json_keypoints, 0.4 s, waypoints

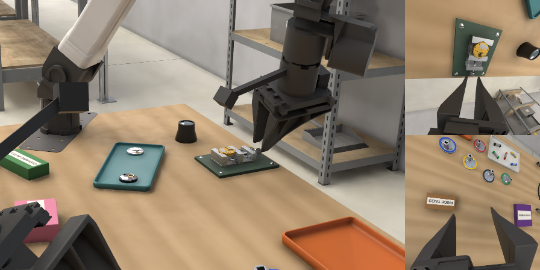R 313 -312 113, 58 18 -79, 76 -47 44, 75. L 401 248 33, -9 30 -95, -58 76 30, 21. Camera 450 -722 397, -13 93 -35, 99 16 4
{"right": {"points": [243.1, -334.3, 208.3, 276.6, -289.8, 91.9, 348.8, -334.8, 134.2]}, "left": {"points": [411.8, 211.4, 146.7, 388.8, 263.1, 39.0, 412.6, 232.2, 26.8]}}

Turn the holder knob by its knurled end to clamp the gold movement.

{"left": {"points": [418.7, 200.6, 132.7, 388.4, 261.7, 31.9, 411.2, 232.1, 15.3]}}
